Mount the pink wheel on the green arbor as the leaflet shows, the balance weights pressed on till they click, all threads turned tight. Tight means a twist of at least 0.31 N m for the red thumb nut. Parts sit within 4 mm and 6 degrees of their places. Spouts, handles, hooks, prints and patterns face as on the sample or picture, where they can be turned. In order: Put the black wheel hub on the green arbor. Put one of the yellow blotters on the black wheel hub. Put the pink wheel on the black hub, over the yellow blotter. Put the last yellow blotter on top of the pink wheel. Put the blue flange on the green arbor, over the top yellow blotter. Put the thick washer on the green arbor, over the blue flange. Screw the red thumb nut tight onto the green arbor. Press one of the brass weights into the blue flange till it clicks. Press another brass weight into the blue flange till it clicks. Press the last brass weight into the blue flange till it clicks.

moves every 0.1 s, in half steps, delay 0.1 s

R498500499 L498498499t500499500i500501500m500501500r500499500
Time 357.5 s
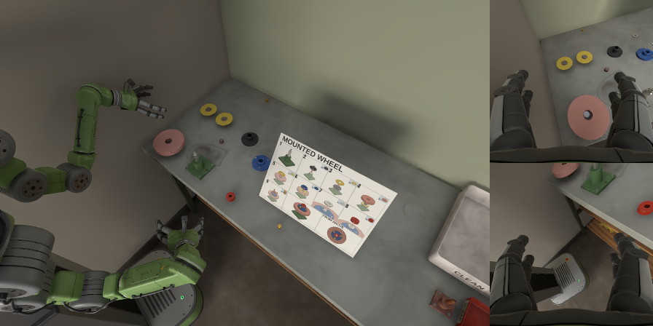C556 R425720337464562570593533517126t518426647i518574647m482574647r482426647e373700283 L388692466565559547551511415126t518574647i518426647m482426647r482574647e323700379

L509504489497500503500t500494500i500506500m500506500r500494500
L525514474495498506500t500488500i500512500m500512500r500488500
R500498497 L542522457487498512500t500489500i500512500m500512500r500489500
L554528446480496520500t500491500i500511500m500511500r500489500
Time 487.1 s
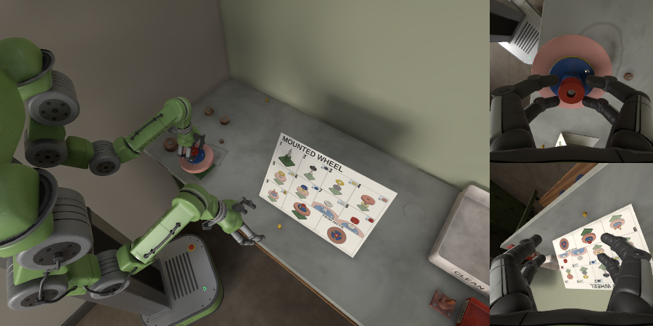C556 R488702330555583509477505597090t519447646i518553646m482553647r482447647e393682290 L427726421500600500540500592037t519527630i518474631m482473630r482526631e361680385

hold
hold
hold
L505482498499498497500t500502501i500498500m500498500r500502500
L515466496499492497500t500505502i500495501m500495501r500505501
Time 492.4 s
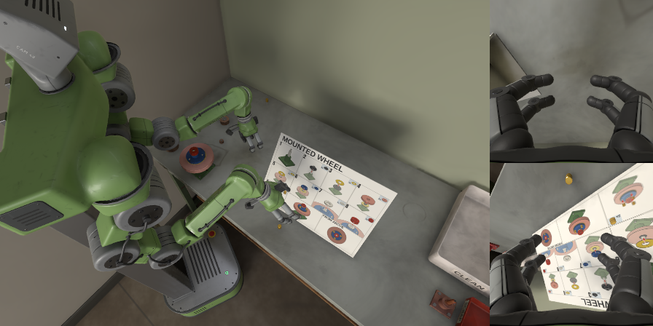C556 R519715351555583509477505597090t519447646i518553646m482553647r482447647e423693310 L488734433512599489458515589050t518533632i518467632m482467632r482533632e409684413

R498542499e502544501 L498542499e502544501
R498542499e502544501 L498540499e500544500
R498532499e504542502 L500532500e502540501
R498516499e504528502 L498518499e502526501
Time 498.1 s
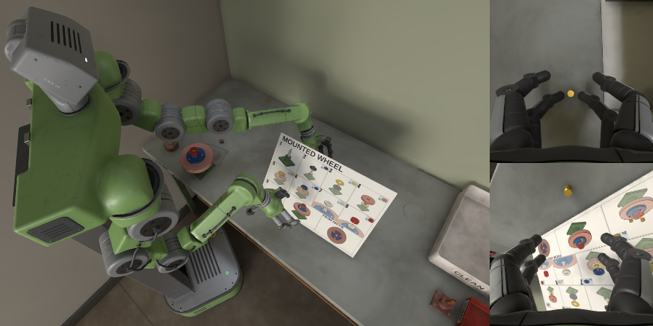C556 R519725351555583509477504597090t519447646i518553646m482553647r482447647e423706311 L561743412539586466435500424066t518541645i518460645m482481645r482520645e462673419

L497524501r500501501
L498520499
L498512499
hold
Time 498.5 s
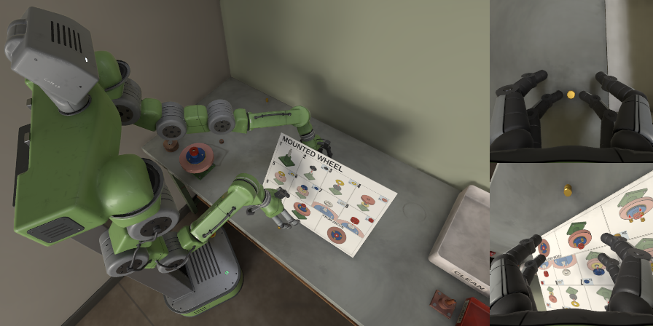C556 R519725351555583509477504597090t519447646i518553646m482553647r482447647e423706311 L561747412539586466435500424073t518544646i518455647m482478646r482521647e463673419

hold
Re502498501 L496498500e498510499
Le500510500
hold
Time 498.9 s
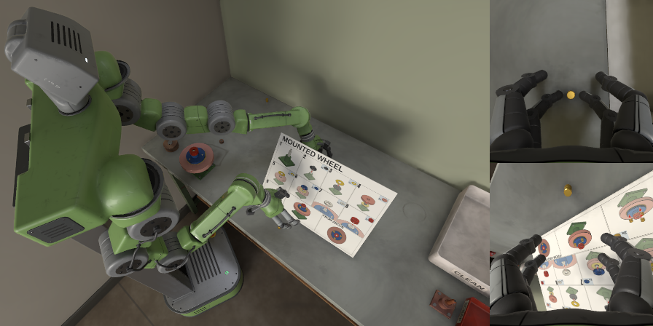C556 R519725351555583509477504597090t519447646i518553646m482553647r482447647e423706311 L561748412539586466435500424073t518544646i518455647m482478646r482521647e463674419

hold
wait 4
Lm500510501r500489500
hold
Lm500511500r500489500
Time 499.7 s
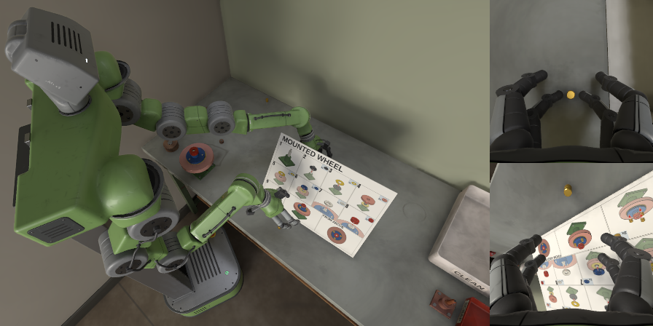C556 R519725351555583509477504597090t519447646i518553646m482553647r482447647e423706311 L561748412539586466435500424073t518544646i518455647m482480647r482519647e462675419

Lm500508499r500493499
L496498500m500513497r500489498
L496498500m500515496r500485496
Lr500484495
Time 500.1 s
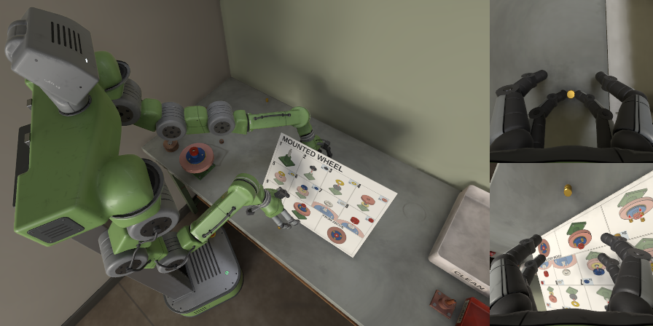C556 R519725351555583509477504597090t519447646i518553646m482553647r482447647e423706311 L561748412539586466435500424073t518544646i518455647m482486649r482513648e462675419

Lr500481492
Lm500514495r500481492
hold
hold
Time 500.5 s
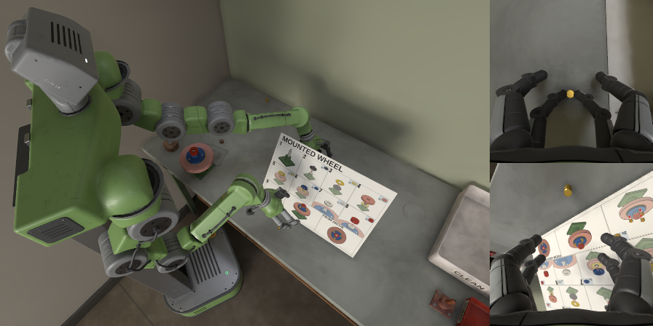C556 R519725351555583509477504597090t519447646i518553646m482553647r482447647e423706311 L560748412539586466435500424073t518544646i518455647m482486650r482511649e462675419

L490484507
L479468517500498500500
L457462538500494500500e454526510
L433466558499492502500
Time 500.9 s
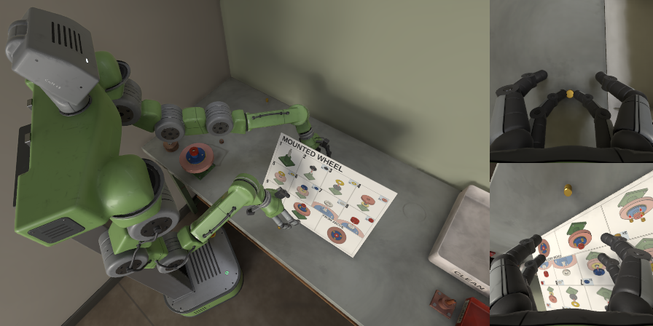C556 R519725351555583509477504597090t519447646i518553646m482553647r482447647e423706311 L559745414539586467435500424073t518544646i518455647m482485650r482511648e459676420

L419470569499488502500
L414474567500486500500
L407474553502484501500
L399472530501484503500
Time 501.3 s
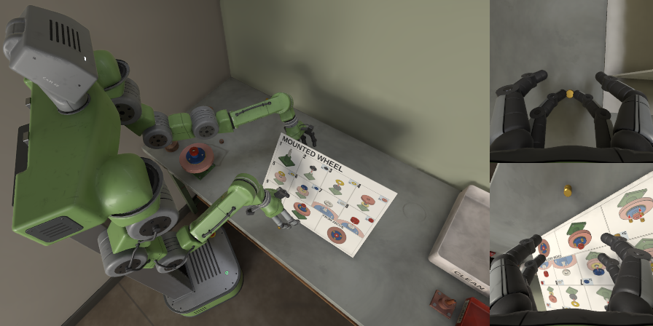C556 R519725351555583509477504597090t519447646i518553646m482553647r482447647e423705310 L543738427542586471442500419073t518544646i518455647m482485650r482511648e443684422

L394470503501482503500
L394472482499482502500
L398472464499484502500e403518462
L406474456499486502500
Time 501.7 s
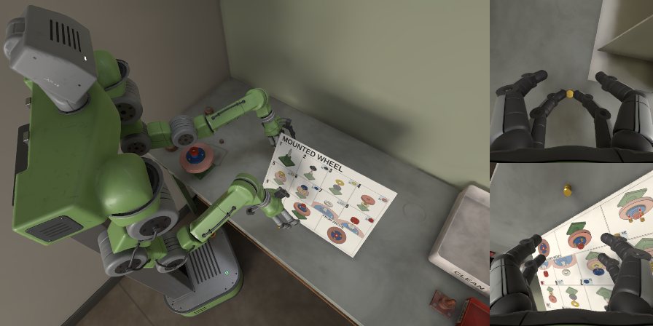C556 R519725351555583509477504597090t519447646i518553646m482553647r482447647e423705310 L521732430545586477453501412073t518544646i518455647m482485650r482511648e422689417

L417480455499488502500
L432484457499490502500e431506472
L445486461499494502500
L457488468499496502500
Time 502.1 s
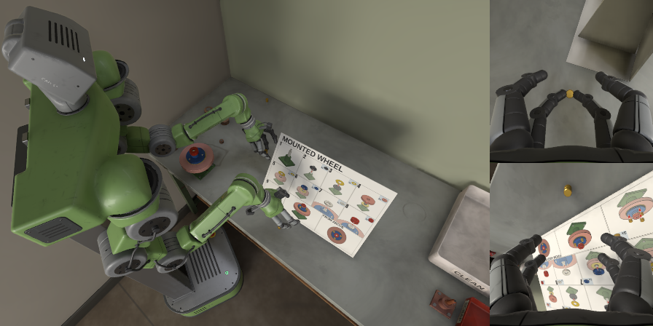C556 R519725351555583509477504597090t519447646i518553646m482553647r482447647e423705311 L504728421547587482462501408073t518544646i518455647m482485650r482511648e403691410

L469492475
L479496484
L489498491
Le498512499
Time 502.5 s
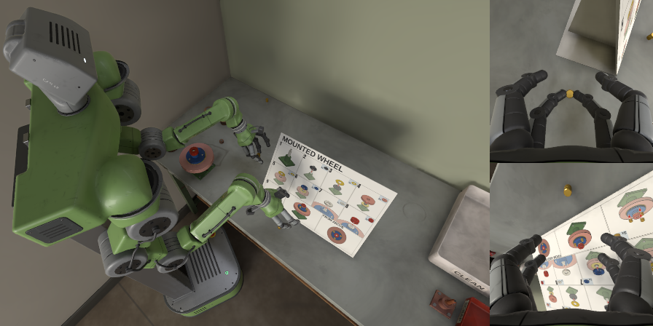C556 R519725351555583509477504597090t519447646i518553646m482553647r482447647e423706311 L497726416546587482464500407073t518544646i518455647m482485650r482511648e396691407

hold
hold
hold
hold
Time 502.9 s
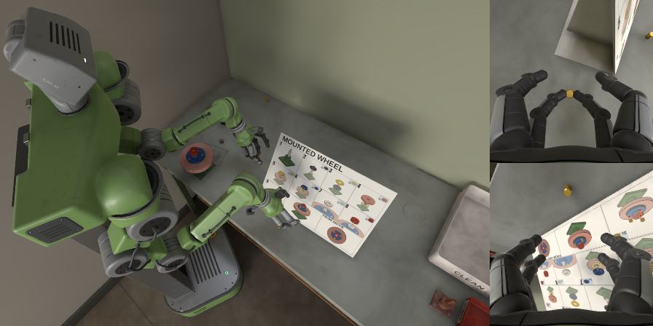C556 R519725351555583509477505597090t519447646i518553646m482553647r482447647e423706311 L496726415546587482464500407073t518544646i518455647m482485650r482511648e396691407

hold
L500498500
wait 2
L498500499
hold
B496502500
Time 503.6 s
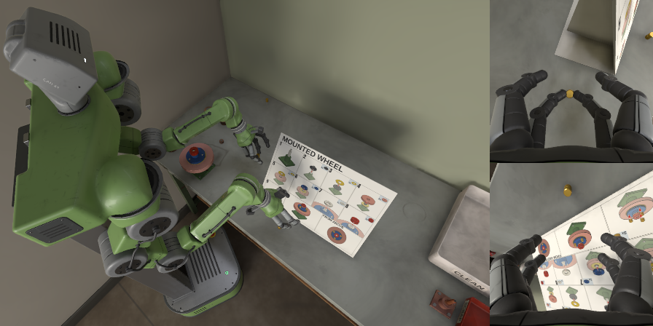C556 R519725351555583509477505597090t519447646i518553646m482553647r482447647e423706311 L497726416546587482464500407073t518544646i518455647m482485650r482511648e396691407

B486508499
B472515498
L488494501499498497500 B461521497
B458523498
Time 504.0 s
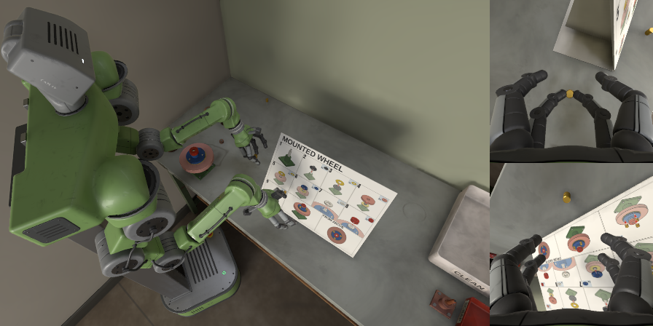C556 R514726350554584509477504597090t519447646i518553646m482553647r482447647e417706311 L492727415545587482463500407073t518544646i518455647m482485650r482511648e389691407

B463521498
B474514499
L515506500
hold
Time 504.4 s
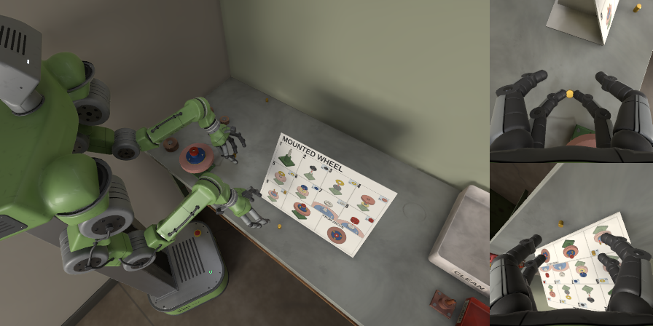C556 R492724352556582509478505597090t519447646i518553646m482553647r482447647e399706313 L470725417548586482464500407073t518544646i518455647m482485650r482511648e372691409

hold
hold
hold
hold
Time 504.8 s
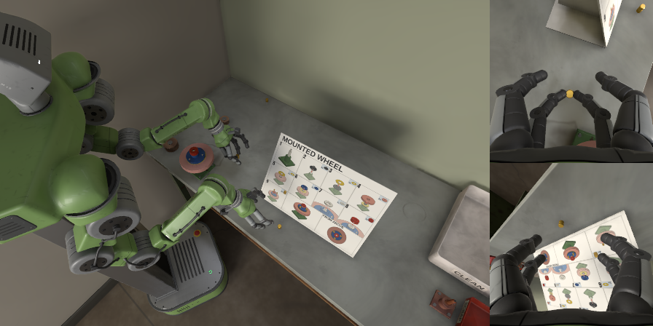C556 R497726351554583509478504597090t519447646i518553646m482553647r482447647e399706313 L475727417546587482464500407073t518544646i518455647m482485650r482511648e372692409

hold
hold
hold
hold
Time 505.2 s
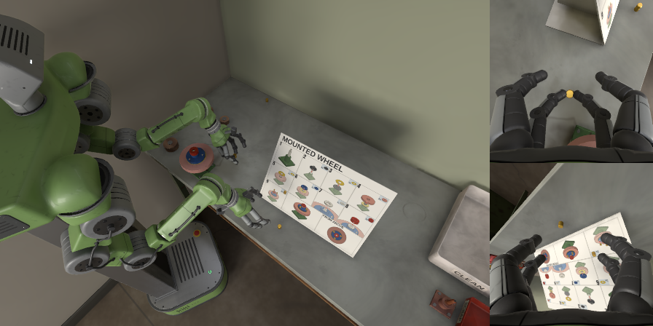C556 R494725352555583509478505597090t519447646i518553646m482553647r482447647e399706312 L472726417547586482464500407073t518544646i518455647m482485650r482511648e372691409

L480492500500498500500e483502495
Re500500500 L451482503500494500500e463510490
L424472504501490498500
L409468504500486500500
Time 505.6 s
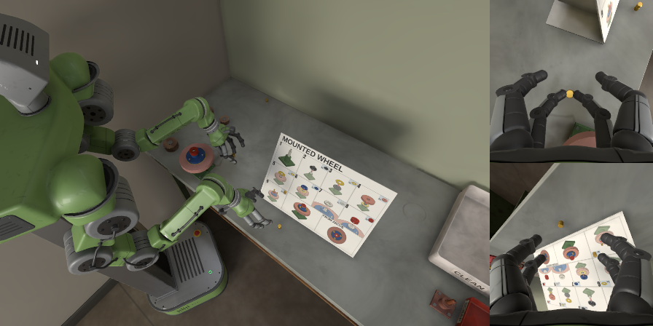C556 R495725352555583509478504597090t519447646i518553646m482553647r482447647e399706313 L469724417547587483465500406073t518544646i518455647m482485650r482511648e368692408

L407468503500484500500
L415470505500484500500
L424476504500488500500
L435482505500490500500
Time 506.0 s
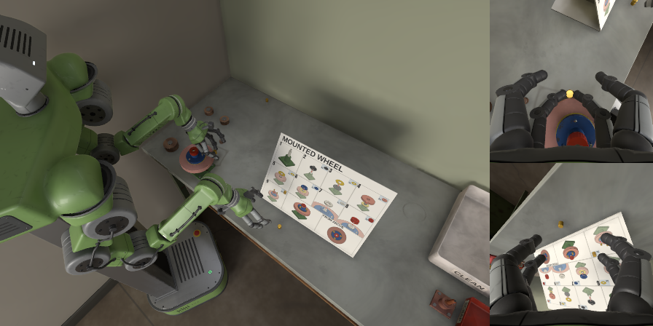C556 R494725352555583509478504597090t519447646i518553646m482553647r482447647e399706313 L450717418550586488476500403073t518544646i518455647m482485650r482511648e351691402

L451496503
L467508501499496502500
L482514501
L493514501
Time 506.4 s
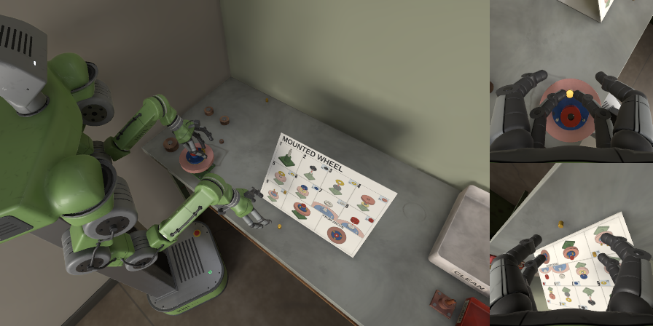C556 R495725352555583509478504597090t519447646i518553646m482553647r482447647e399706313 L439716419551586491481500402073t518544646i518455647m482485650r482511648e343695397

L500510500
L502506501
L500502500
hold
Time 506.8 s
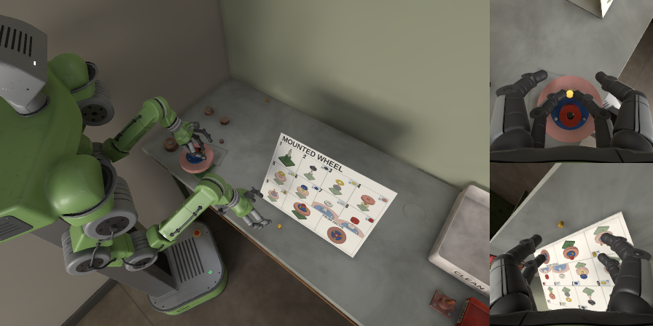C556 R495725352555583509478505597090t519447646i518553646m482553647r482447647e399706313 L439718419550586491481500402073t518544646i518455647m482485650r482511648e342695397

hold
L496504498e499506497
Re502502501 L494508499e497514497
L494510499
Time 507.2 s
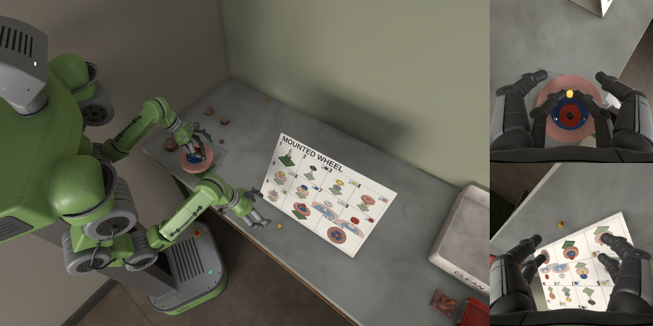C556 R495725352555583509478505597090t519447646i518553646m482553647r482447647e399706313 L438719419550586491481500402073t518544646i518455647m482485650r482511648e342696396

L498512499
L498512499
L498508499
L500504500
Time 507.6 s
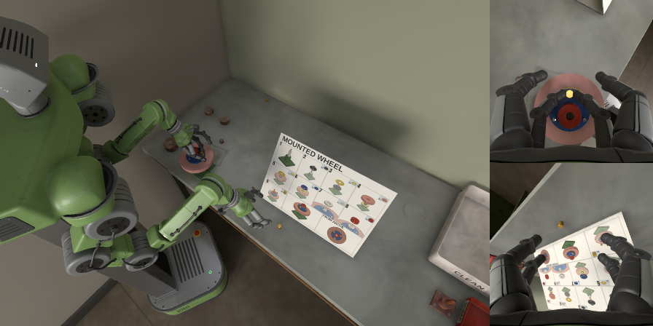C556 R495725352555583509478505597090t519447646i518553646m482553647r482447647e399706313 L438722419550586491481500402073t518544646i518455647m482485650r482510648e341697396

hold
hold
L498500499
hold
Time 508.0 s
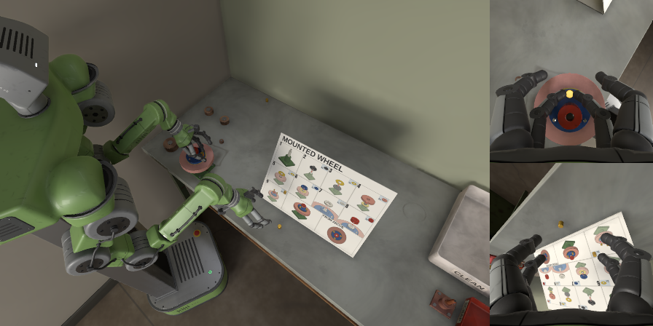C556 R495725352555583509478505597090t519447646i518553646m482553647r482447647e399706313 L438722419550586491481500402073t518544646i518455647m482485650r482510648e341697396

L500504500
L500508500
L498510499
L498514499
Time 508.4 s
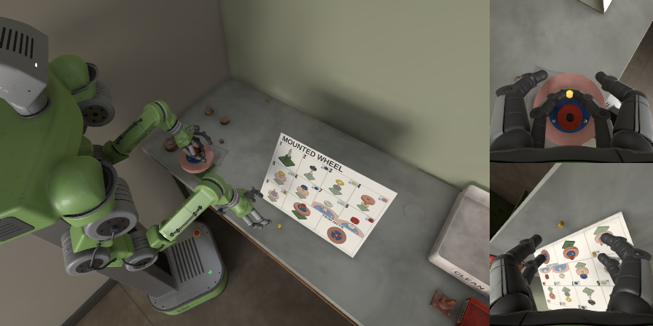C556 R494725352555583509478505597090t519447646i518553646m482553647r482447647e399706313 L438723419550586491481500402073t518544646i518455647m482485650r482510648e341698396

L500516500
L500518500
L500520500
Lr500499499
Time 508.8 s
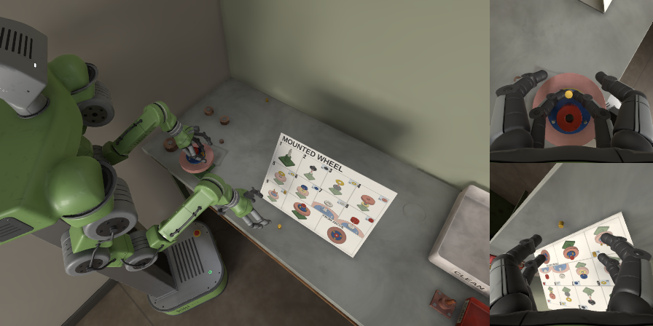C556 R494725351555583509478504597090t519447646i518553646m482553647r482447647e399706313 L438723419551586491481501402073t518544646i518455647m482484650r482509647e341698396

hold
Lr500497498
Lr500493497
Lr500489497
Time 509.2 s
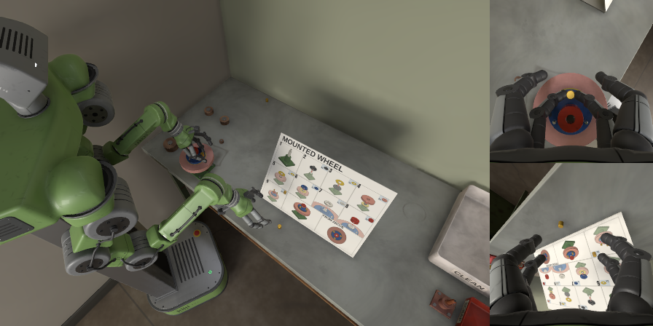C556 R494725352555583509478505597090t519447646i518553646m482553647r482447647e399706313 L438724419551586491481501402073t518544646i518455647m482487648r482512647e341698396

Lr500486496
L497506497
L499500497e503504499
L500498500e506508501
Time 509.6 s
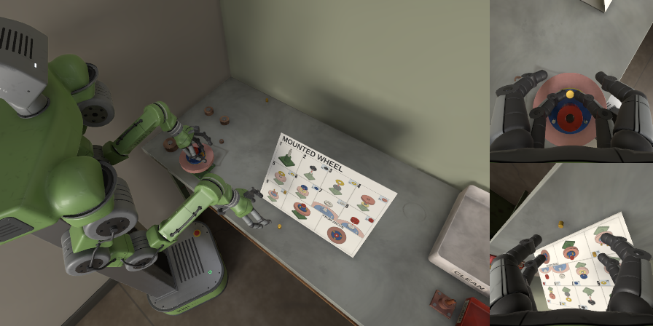C556 R494725351555583509478504597090t519447646i518553646m482553647r482447647e399706313 L438723419550586491481501402073t518544646i518455647m482485649r482511647e341698396

L498496499e506508501
L499496497e504506500
hold
hold
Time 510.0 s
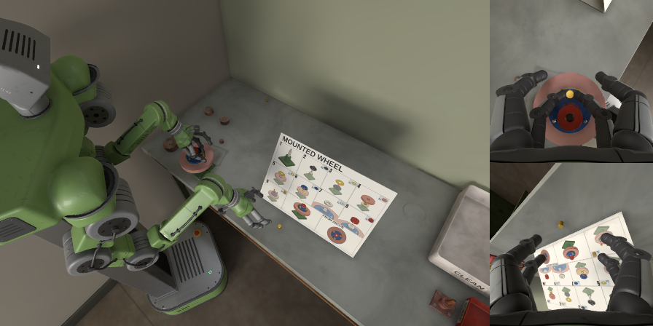C556 R495725352555583509478505597090t519447646i518553646m482553647r482447647e399707313 L438723419550586491481500402073t518544646i518455647m482485650r482511648e342700396

hold
Lm500494500r500511500
Lm500491500r500509499
Lm500489500r500509498
Lm500495500r500506500
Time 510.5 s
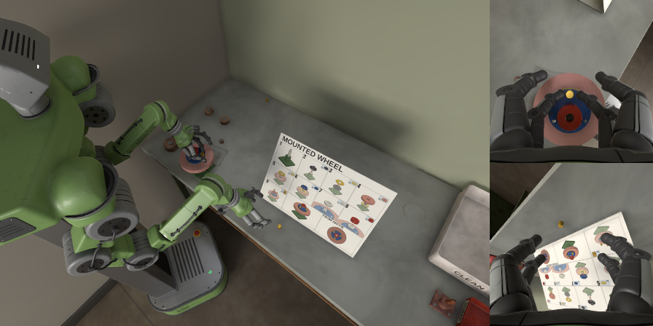C556 R495725352555583509478505597090t519447646i518553646m482553647r482447647e399707313 L438723419550586491481500402073t518544646i518455647m482480650r482518647e342700396

Lm500501498r500503500
hold
Lm500502498
hold
Lm500500499
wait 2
Re493486497 L507488503
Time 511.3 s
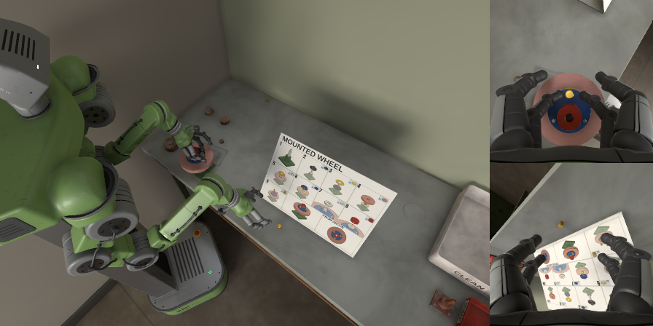C556 R495725352555583509478505597090t519447646i518553646m482553647r482447647e399707313 L438723419550586491481500402073t518544646i518455647m482479647r482522647e342700396

Re493484497 L521476507500498500500e530504515
Re496490498 L549482517500494500500e565528532
L575496524500490500500e583532540
L593502531502488501500e589516541
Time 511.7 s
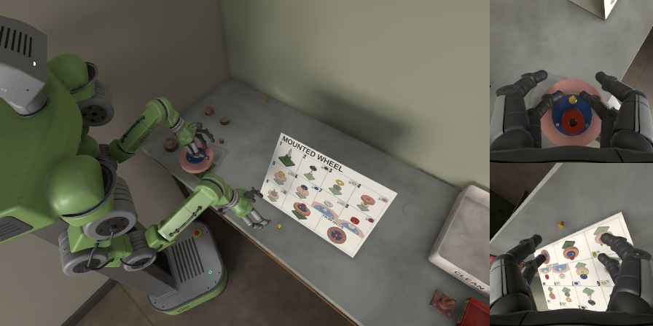C556 R494725351555583509478505597090t519447646i518553646m482553647r482447647e398704312 L443720420550586492483500401073t518544646i518455647m482479647r482522647e349702400

Re502506501 L598508536502486501500e551502522
L593510547502484501500
L584512558502482501500
L576512570501480498500
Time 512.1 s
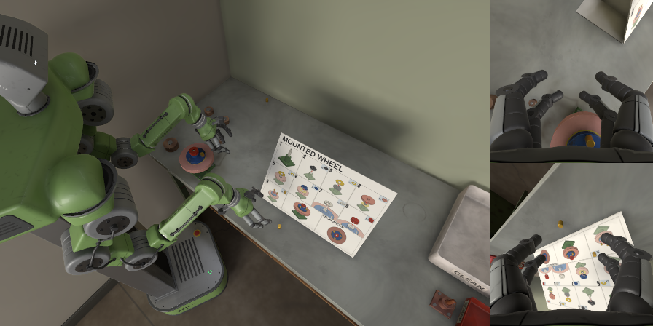C556 R495725352555583509478504597090t519447646i518553646m482553647r482447647e399705312 L463721429550587497493501400073t518544646i518455647m482479647r482522647e367701407

L568512579501478498500
L559512586503476499500
L553514588503476497500
L547514592504474495500
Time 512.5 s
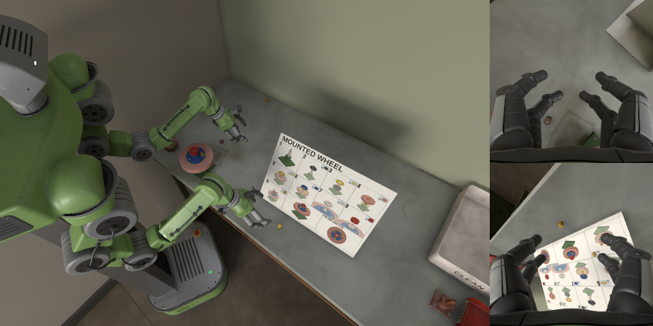C556 R495725352555583509478505597090t519447646i518553646m482553647r482447647e399705312 L478724445549587505509501400073t518544646i518455647m482479647r482522647e383701414

L544512595504472495500
L539512595504472495500
L539514597504472495500
L536514598503474493500
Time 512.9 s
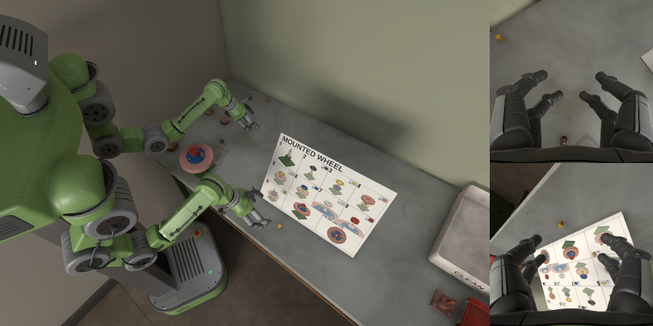C556 R495725352555583509478505597090t519447646i518553646m482553647r482447647e399705312 L489727465549586516527502404073t518544646i518455647m482479647r482522647e394699421

L533514599503476493500
L533514599503476493500
L533514599505478493500
L532512599505480493500
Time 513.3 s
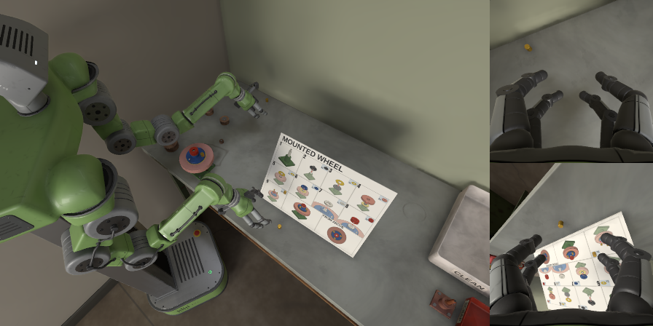C556 R495725352555583509478505597090t519447646i518553646m482553647r482447647e399705312 L497730486549584525544501410073t518544646i518455647m482479647r482522647e403696430

L532512599503480493500
L532512597503482493500
L530514591502486494500
L524514580502490494500
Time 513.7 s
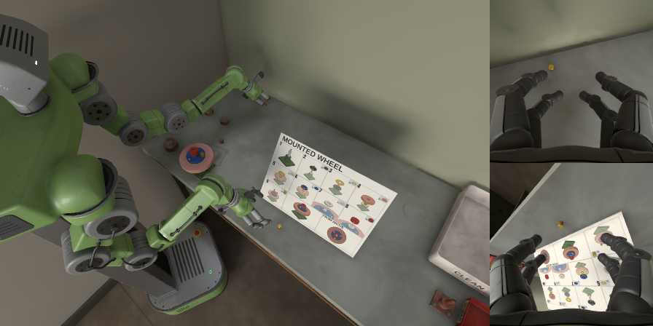C556 R495725352555583509478505597090t519447646i518553646m482553647r482447647e399705312 L505733508548581533556501417073t518544646i518455647m482479647r482522647e413690441

L520514570504490495500
L515518552504492495500
L510522537502494496500
L503524519
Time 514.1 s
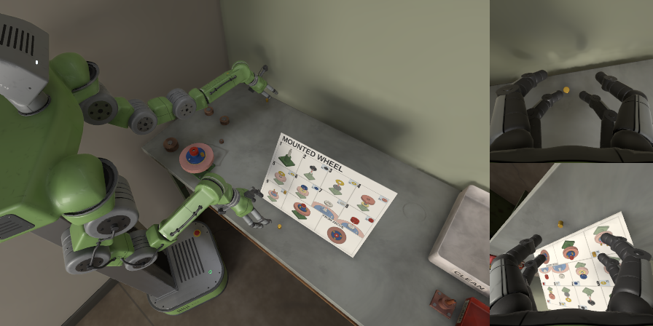C556 R495725352555583509478505597090t519447646i518553646m482553647r482447647e398705312 L510736523548579538562500422073t518544646i518455647m482479647r482522647e420682450

L499518506
L496512498
Re502498501 Le499516497
hold
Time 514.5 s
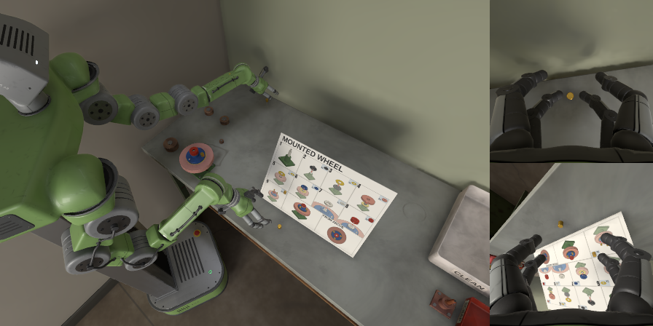C556 R495725352555583509478505597090t519447646i518553646m482553647r482447647e398705312 L511741526548579538563499422073t518544646i518455647m482479647r482522647e422680453

hold
Re498488499 L496506498e504482502
L494520498e502486501
L494524498
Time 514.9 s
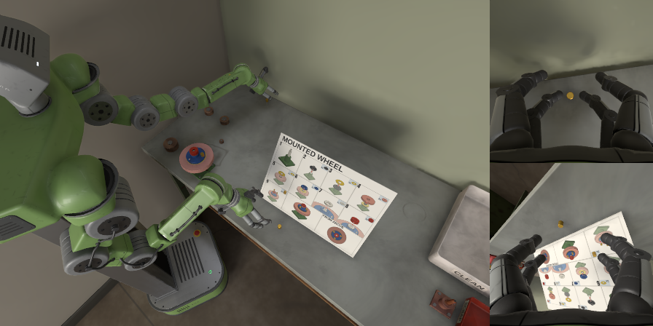C556 R495725352555583509478505597090t519447646i518553646m482553647r482447647e398704312 L511742526548579538563499422073t518544646i518455647m482479647r482522647e422681452

L495526496
L498514499
L499512497
hold
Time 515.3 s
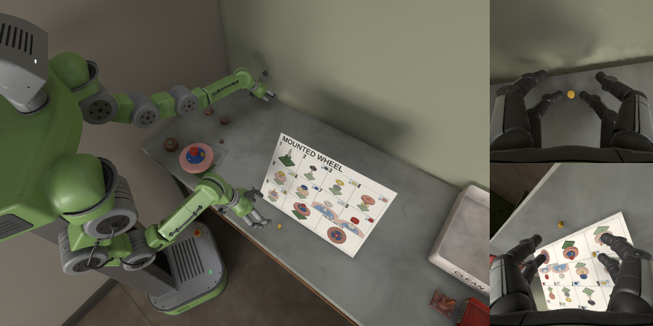C556 R495725352555583509478505597090t519447646i518553646m482553647r482447647e398704312 L510747525548579538563499422073t518544646i518455647m482479647r482522647e422681453

hold
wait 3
L497496497
hold
hold
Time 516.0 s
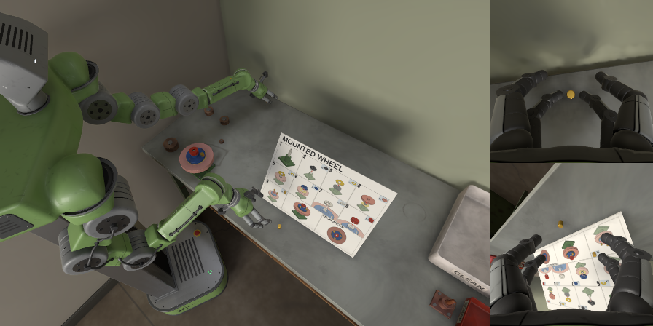C556 R495725352555583509478505597090t519447646i518553646m482553647r482447647e398704312 L510747525548579538563500422073t518544646i518455647m482479647r482522647e422681453

hold
L496498498m500511501r500490501
hold
Lm500511499r500488499
hold
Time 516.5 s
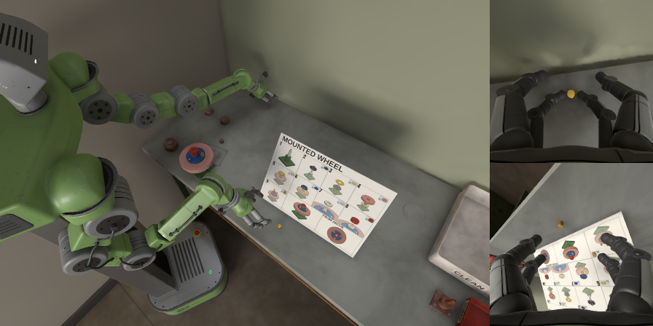C556 R495725352555583509478505597090t519447646i518553646m482553647r482447647e398704312 L510747525548579538563500422073t518544646i518455647m482486648r482516648e422681453

Lm500510497r500488497
Lm500514495
Lm500517494
Lm500518492
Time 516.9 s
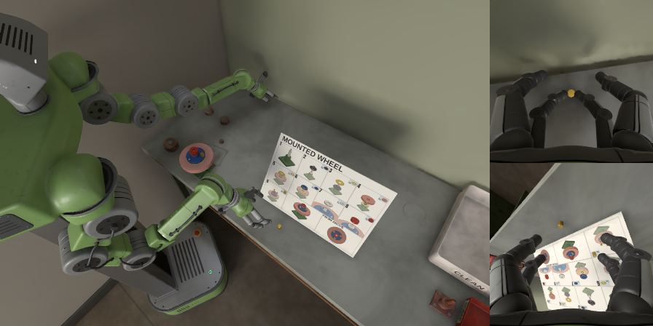C556 R495725352555583509478505597090t519447646i518553646m482553647r482447647e398704312 L510747525548579538563500422073t518544646i518455647m482488648r482513649e422681453

Lm500519491
Lm500519491
hold
hold
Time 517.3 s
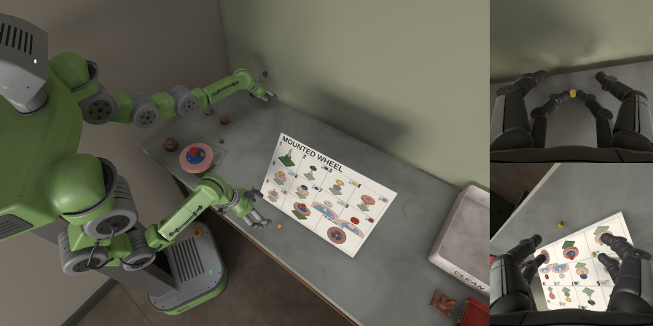C556 R495725352555583509478505597090t519447646i518553646m482553647r482447647e398704312 L510747525548579538563499422073t518544646i518455647m482491647r482516650e422681453

L493480497
L483460495
L465442489500504500500
L447436486500508500500
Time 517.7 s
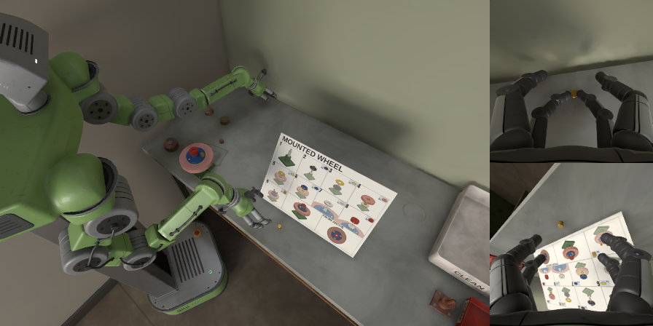C556 R495725352555583509478505597090t519447646i518553646m482553647r482447647e398704312 L508742525548579538563500422073t518544646i518455647m482494646r482517650e420683451

L444438484500508500500
L449446487500508500500
L459458489500506500500
L466470492500504500500
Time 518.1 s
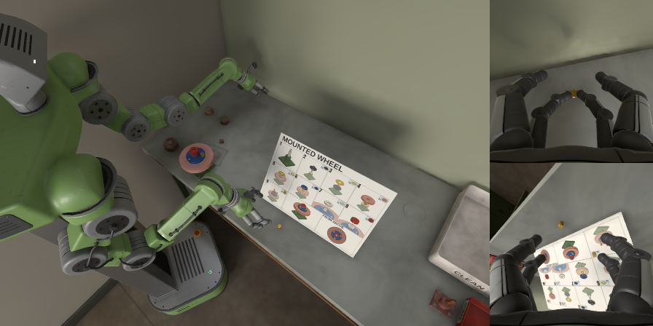C556 R494725352555583509478505597090t519447646i518553646m482553647r482447647e398704312 L497730522550579536558500419073t518544646i518455647m482494646r482517650e410688447

L476478494
L485484495
L493490497
hold
